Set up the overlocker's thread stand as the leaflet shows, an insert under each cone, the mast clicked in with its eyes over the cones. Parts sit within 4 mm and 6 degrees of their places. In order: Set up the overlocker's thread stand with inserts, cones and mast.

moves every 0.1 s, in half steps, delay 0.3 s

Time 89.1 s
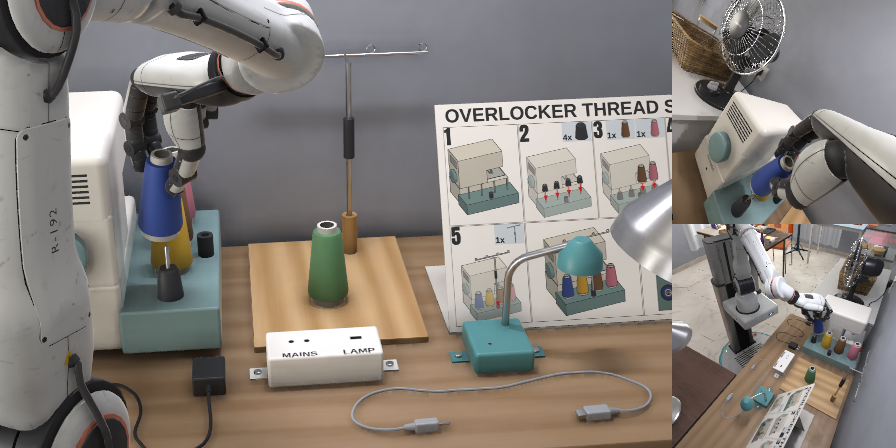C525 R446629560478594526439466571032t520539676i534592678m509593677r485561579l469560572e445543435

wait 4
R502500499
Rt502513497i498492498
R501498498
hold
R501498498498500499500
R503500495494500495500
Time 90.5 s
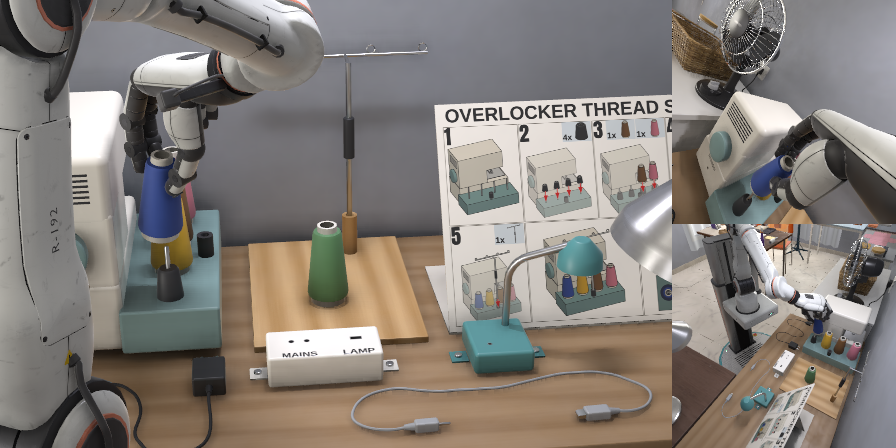C525 R446629560479595524438468572032t521539676i533592678m509593677r485561579l469560572e445543435

R501552498
R499558498
R501552498
R501548498
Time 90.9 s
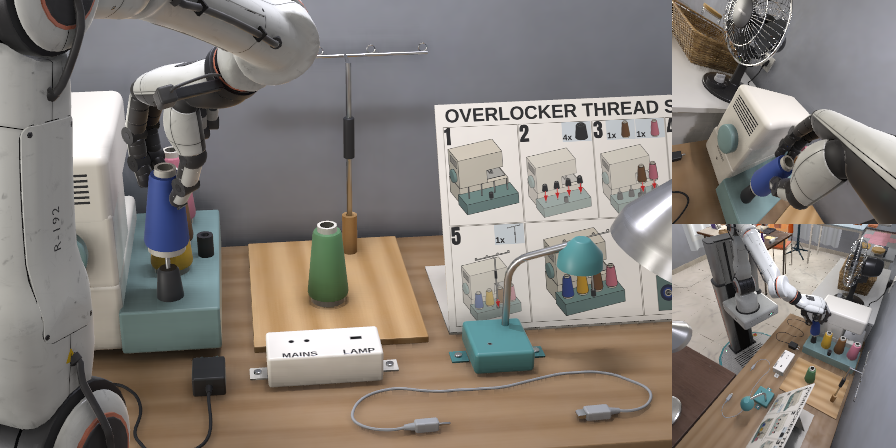C525 R447634559484597518437476574032t521539676i533592678m509593677r485561579l469560572e445543437

R501544498
R499524498
Rm500496499
hold
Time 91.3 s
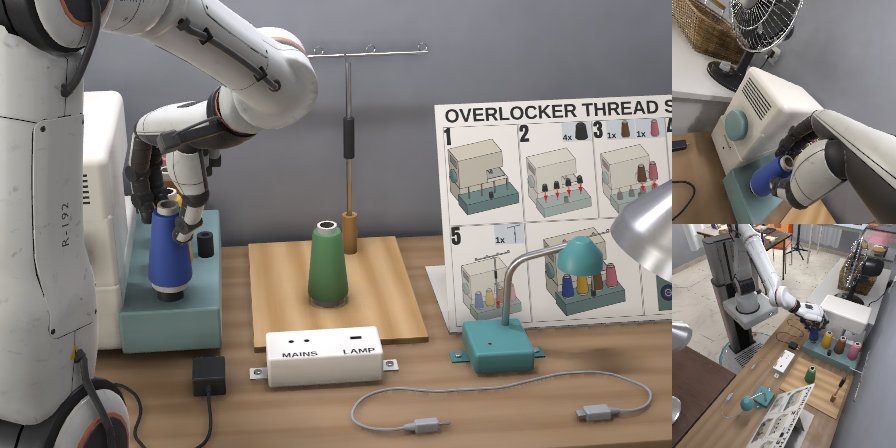C525 R447646559484597518437476574032t521539676i533592678m509593677r485561579l469560572e447544442

hold
R501500498t501509498i499494498m500497499
Rt500503500i500498500m500499500
Rt500499500i500501500m500501500
Rt500498500i500501500m500501500
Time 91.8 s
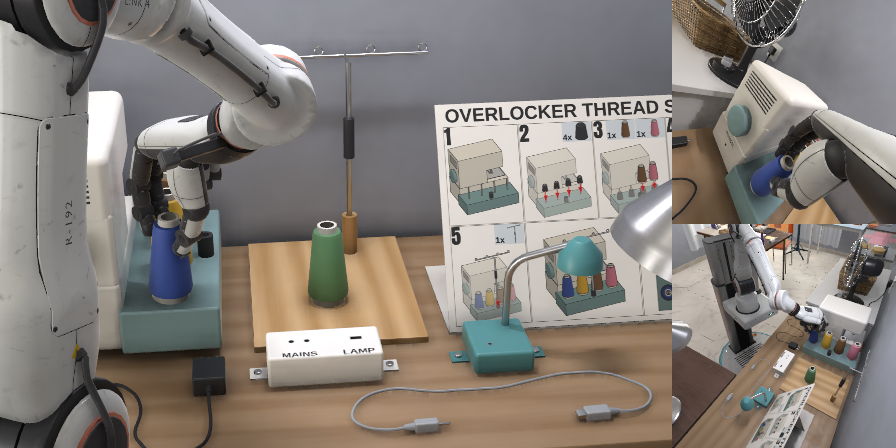C525 R447649559484597518437476574034t521539676i534593678m508594678r485561579l469560572e448544443

Rt500498500i500502500m500502500
Rt500497500i500502500m500502500
Rt500494500i500508500m500507500r500499502l500499502
Rt500499500i500504500m500503500r500498506l501498505
R502480499t501498500i500504500m500503500l500499505
R503454503502500499500r501496506l501498507
R508430514510500497500r501497505l500500504
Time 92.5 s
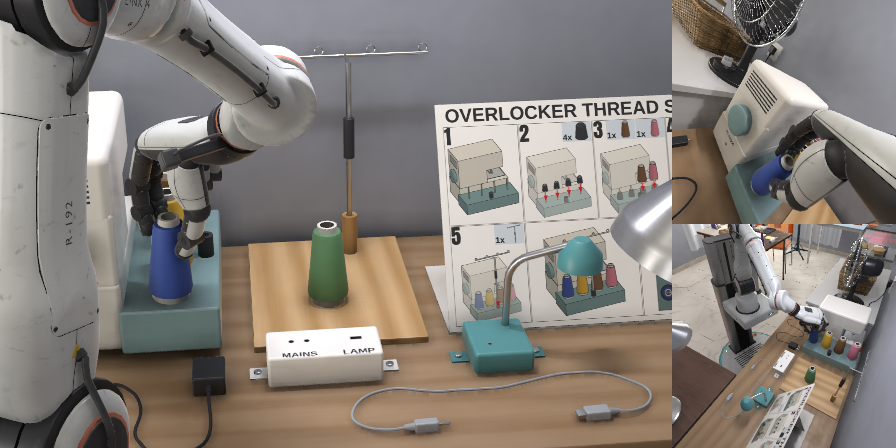C525 R447649559484597518437476574041t521535676i534597678m508598678r485561580l469560572e448544443

R518416526515500494500t500499500r500498505
R536422529515508494500l500500502
R551442524510520497500r500500503
R560468511503530503500r500500503
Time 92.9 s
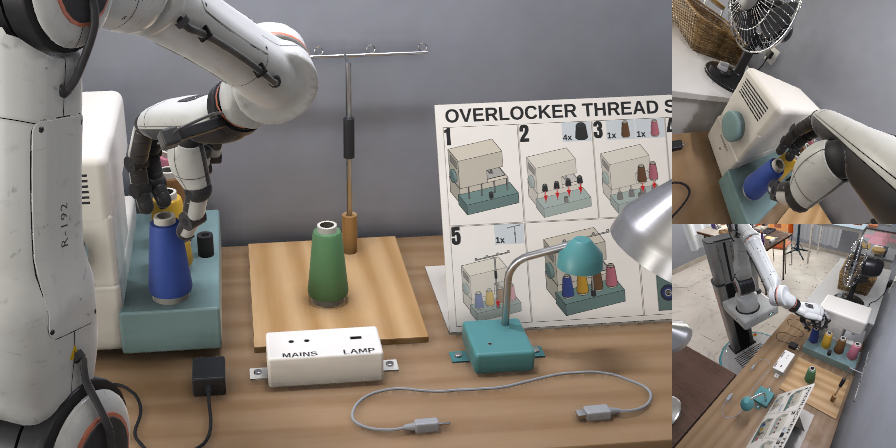C525 R448641560485597521437474573046t521533676i534601678m509601678r486557588l469557580e446543440

R563486502497536505500l501499502
R563498496496538507500r500501502
R560504493496536507500
R557508489494536508500l501499501
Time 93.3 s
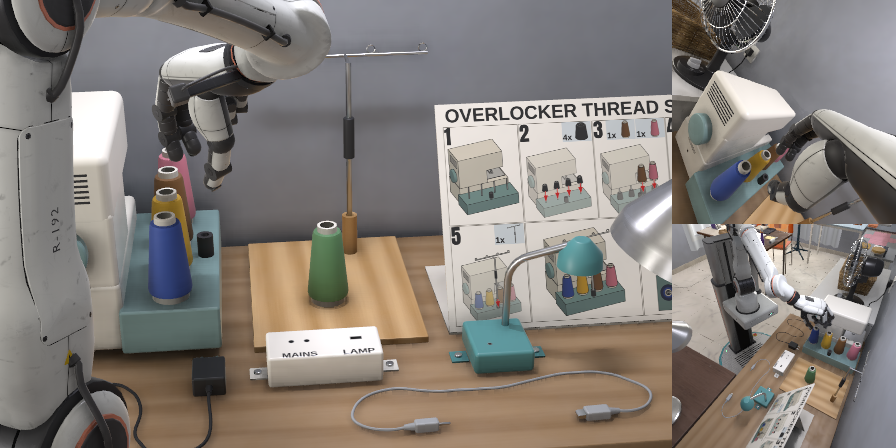C525 R458628566490595529446471579047t521533676i534601678m509601678r486556592l469557582e445543436

R555510488494538508500
R552512487497538509500
R550514485497536509500
R549518483497536509500
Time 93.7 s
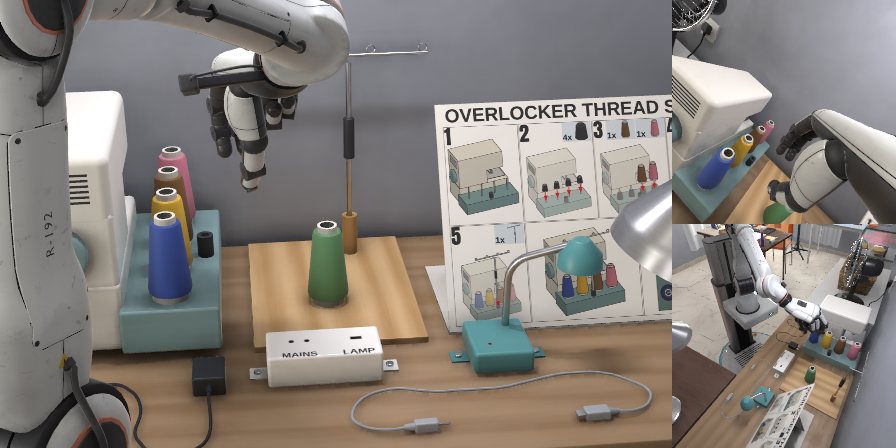C525 R471628565491596527471471591047t521533676i534601678m509601678r486557594l470556584e445543433

R549520483497538509500
R545520483497536509500
R542520481497536511500
R540524480499536511500
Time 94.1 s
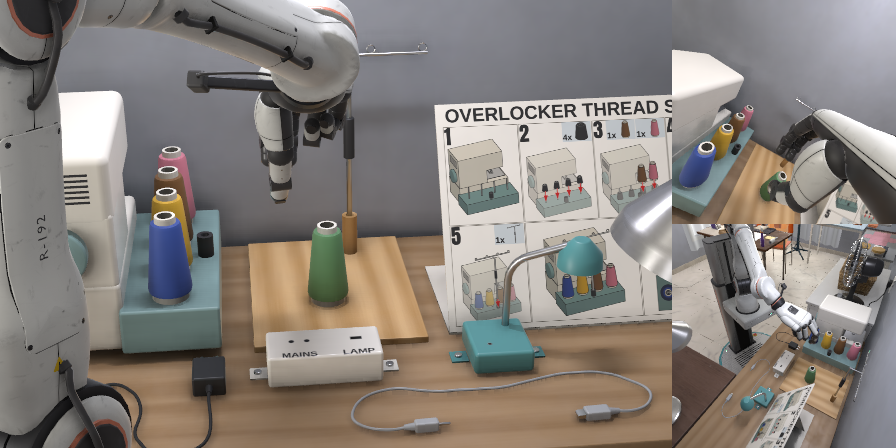C525 R482631562490596527500473596047t521533676i534601678m509601678r486557594l470556584e444542431

R536524481499536511500
R534526480499536511500
R534526480501536512500
R532528480501536512500
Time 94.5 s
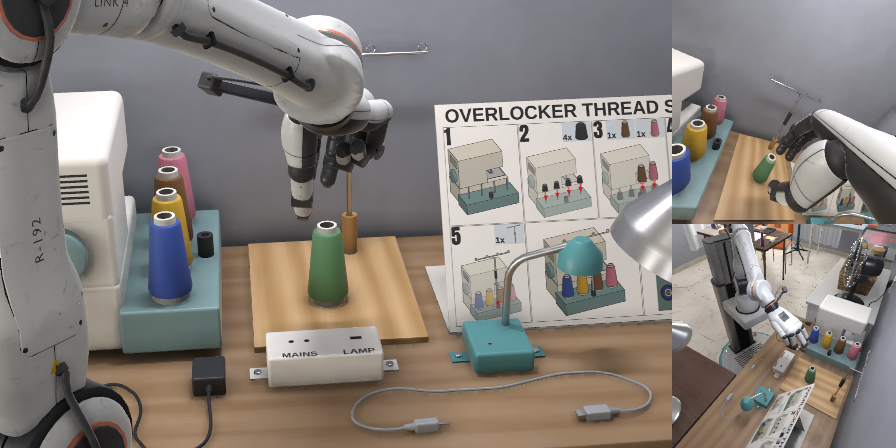C525 R492636559489595528528476593047t521533676i534601678m509601678r486557594l470556584e443542429

R530528481501536512500
R524528482503536512500
R522528483503536512500
R521528486505536511500
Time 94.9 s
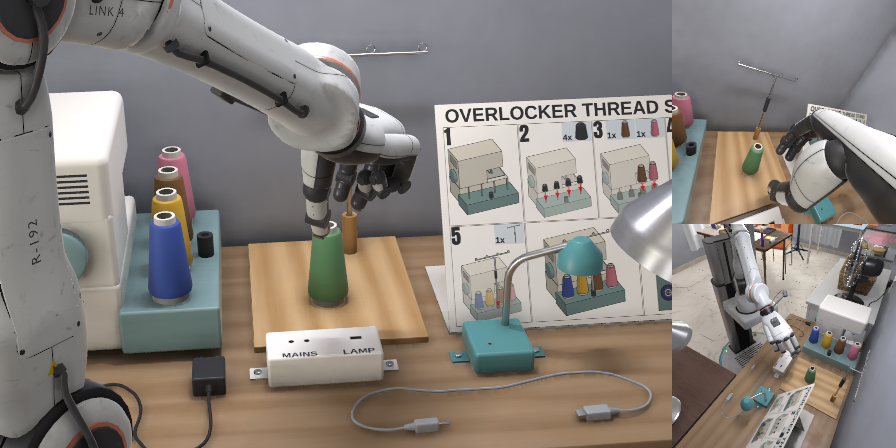C525 R499641555487594532554480582047t521533676i534601678m509601678r486557594l470556584e442542429

R517530489507534510500
R514532490509536510500
R509530495509534510500
R505526503511532509500
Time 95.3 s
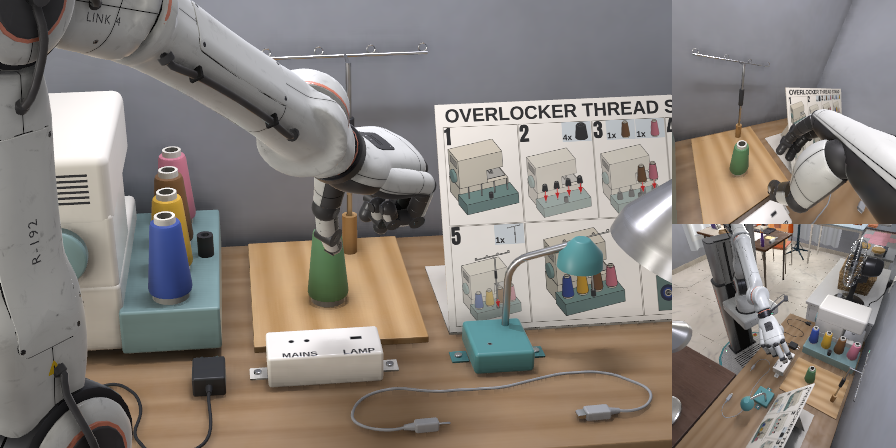C525 R504646552487591538575483564047t521533676i534601678m509601678r486557594l470556584e442542429

R502526508515534508500
R499518517519532507500
R493514527521530508500
R489506539523528508500
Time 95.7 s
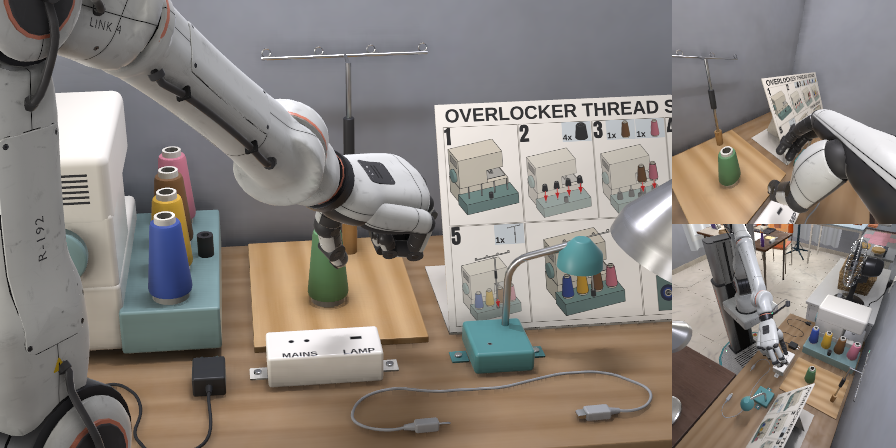C525 R507652552491587548590487541047t521533676i534601678m509601678r486557594l470556584e443542431

R485500548527526507500
R484494557529522506500
R484488565531520505500
R484480574535518504500
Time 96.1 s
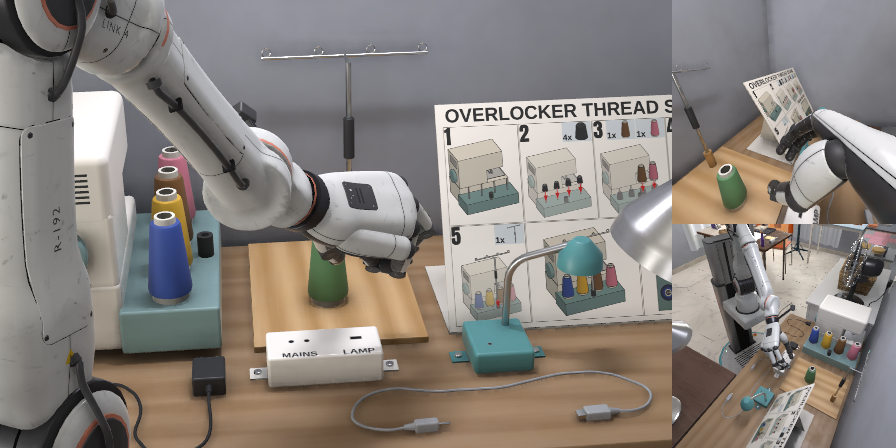C525 R506654559499578562598488517047t521533676i534601678m509601678r486557594l470556584e446543438

R483476576534516502500
R482472580537514504500
R484470580537510504500
R483470584538508503500
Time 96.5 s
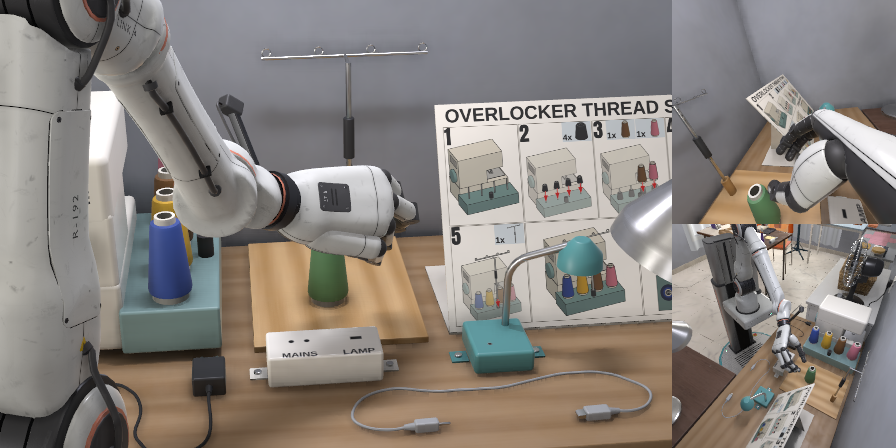C525 R503651573507562578599490499047t521533676i534601678m509601678r486557594l470556584e447546450

R483470584538508503500
R485478577534506502500
R490484565528504502500
R495490545520504503500
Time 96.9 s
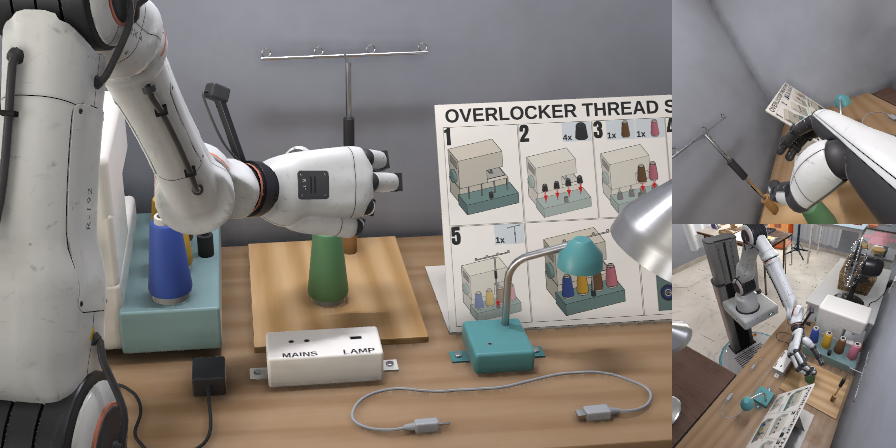C525 R500644593514540591599494487047t521533676i534601678m509601678r486557594l470556584e447551465

R497492526513502500500
R497496511506500500500
R499498504
R501498502
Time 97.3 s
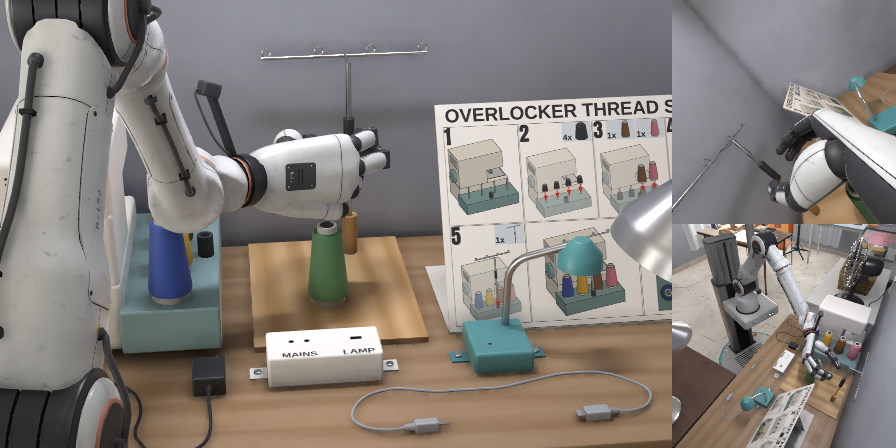C525 R498639608517521596598499482047t521533676i534601678m509601678r486557594l470556584e447558478

hold
hold
R502498499502500499500i500498500
R509500510t500505500i500494500m500494500
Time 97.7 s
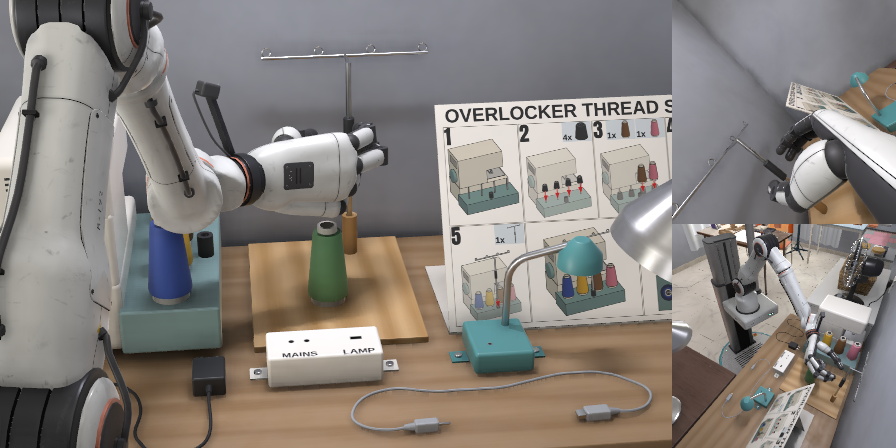C525 R497639610517518597598500482047t521533676i534601678m509601678r486557594l470556584e446560480

R517504522t500510500m500490500
R519506530i500494499m500495500
R517506528t500503500i500495500m500495500
R514504525t500498500i500498500m500499500
